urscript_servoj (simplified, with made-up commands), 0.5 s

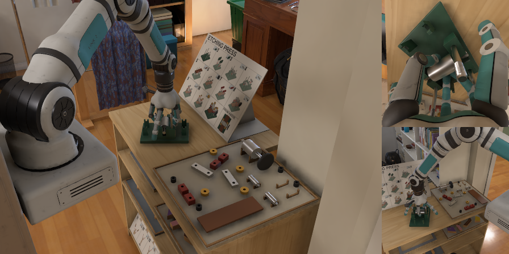R joints -29 58 84 0 37 70, 579 293 48, -1 -1 -100, 76 -65 0, 27, tips 0 -29 149, 93 -30 143, 9 16 143, -8 16 143, -111 -36 130. Torso joints 742. Base. Camera -127 -704 842, 53 64 -55, 77 -64 -1
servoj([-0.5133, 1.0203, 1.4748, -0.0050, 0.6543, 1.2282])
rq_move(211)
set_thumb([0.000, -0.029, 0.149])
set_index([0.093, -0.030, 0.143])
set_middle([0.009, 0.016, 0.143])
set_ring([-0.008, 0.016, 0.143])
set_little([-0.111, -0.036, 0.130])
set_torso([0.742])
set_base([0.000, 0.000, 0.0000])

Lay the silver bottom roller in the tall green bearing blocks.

servoj([-0.5126, 1.0344, 1.4668, -0.0035, 0.6485, 1.2266])
rq_move(236)
set_thumb([0.000, -0.006, 0.138])
set_middle([0.005, 0.004, 0.136])
set_ring([-0.005, 0.004, 0.136])
set_little([-0.111, -0.036, 0.129])
